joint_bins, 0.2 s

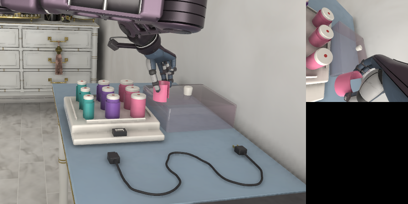R joints 85 69 -99 120 39 -71 58, 484 -299 147, 1 -30 -96, 100 -1 1, 42, tips 13 11 104, 20 65 106, 5 65 105, -8 34 48, -18 34 43. Torso joints 662. Base. Camera -449 -709 418, 87 40 -30, 44 -90 7

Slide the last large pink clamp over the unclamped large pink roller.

130 107 131 128 133 113 136 85 128 128 128 128 128 128 128 128 128 128 128 128 128 128 128 129 128 128 128
